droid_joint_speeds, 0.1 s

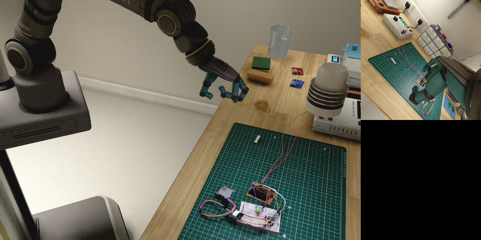R joints 46 26 -4 80 13 38 -18, 448 -398 162, 0 1 -100, 78 -62 -1, 29, tips 13 11 91, 13 68 91, 5 37 62. Torso joints 515. Camera 117 -951 559, 31 76 -58, 93 -38 0

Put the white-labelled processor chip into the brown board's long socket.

[-0.53, 0.69, -0.34, -0.76, -0.28, 0.15, 0.98, 0.64, 0.000, 0.000, 0.000, 0.000, 0.000, 0.000, 0.000, 0.000, 0.000, 0.000]
